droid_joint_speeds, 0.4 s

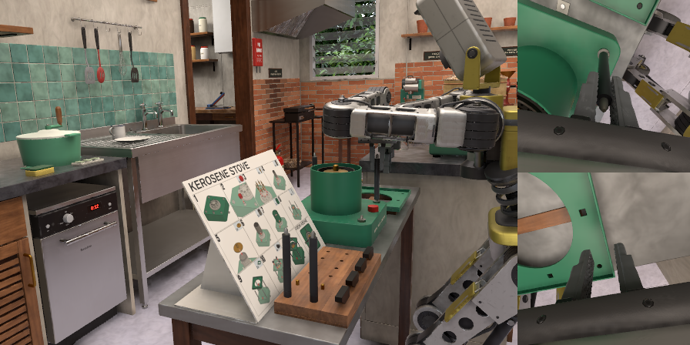R joints 116 82 -121 122 -89 84 40, 342 -349 868, 0 0 -100, -1 -100 0, 26. L joints 94 10 -81 109 97 -97 -162, 314 -32 940, 0 0 -100, -99 -14 0, 15. Torso joints 334. Base. Camera 35 1324 1207, 44 -87 -20, -90 -44 -4

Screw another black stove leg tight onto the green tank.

[0.00, 0.00, 0.00, 0.00, 0.00, 0.00, 0.00, 0.76, 0.02, 0.00, -0.01, 0.00, 0.01, 0.01, 0.49, 0.77, 0.000, 0.000, 0.000, 0.000]
